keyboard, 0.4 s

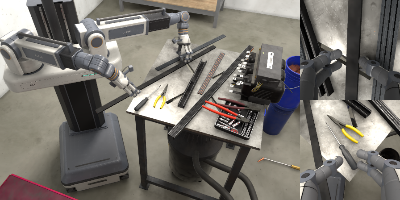R -86 873 891, 55 81 22, 39 -1 -92, 23, tips 0 -21 145, 12 20 147, -12 20 146. L 188 984 1253, 7 85 -52, -54 47 70, 29, tips 0 24 144, 12 -22 146, -12 -22 147. Camera 1010, -1 73 69, 100 2 0

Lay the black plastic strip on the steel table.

R> x1 L> r41 w1 z6 thumb 0 -5 0 index 0 0 1
